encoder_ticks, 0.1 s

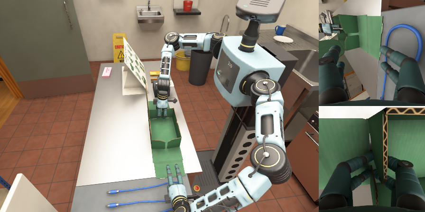R joints 84 36 -116 107 73 -55 -12, 412 -87 20, 6 14 -99, 1 99 14, 0, tips 18 -2 128, 19 12 130, -19 7 126, -19 -7 126. L joints 69 70 -105 63 156 -79 -124, 424 370 77, -2 -83 -56, 1 56 -83, 72, tips 19 22 131, 19 -66 131, -19 -66 131, -19 27 131. Torso joints 779. Base. Camera 548 727 834, -11 -74 -66, -99 13 2
3005,2453,727,3271,2879,1423,1917,0,18,-2,128,19,12,130,-19,7,126,-19,-7,126,2833,2845,856,2768,3824,1150,642,72,19,22,131,19,-66,131,-19,-66,131,-19,27,131,779,0,0,2048

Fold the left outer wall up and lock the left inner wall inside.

2954,2570,748,3286,2934,1589,1765,0,18,7,123,19,2,127,-19,-4,120,-19,4,120,2821,2842,865,2761,3825,1151,640,67,19,17,131,19,-66,131,-19,-67,131,-19,22,131,778,0,0,2048
